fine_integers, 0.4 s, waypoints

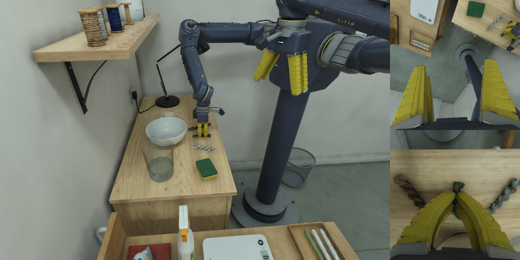R 522 -50 8, 0 0 -100, 43 90 0, 0. L 436 297 389, 0 0 -100, 17 -99 0, 110. Camera 884 729 625, -31 -77 -56, -92 39 -2
52163,-5001,844,6970,30625,52,0,43632,29688,38858,31290,2631,-7,11012

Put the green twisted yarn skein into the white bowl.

54688,-5472,10609,6986,30621,57,0,43632,29688,38858,31290,2631,-7,11015
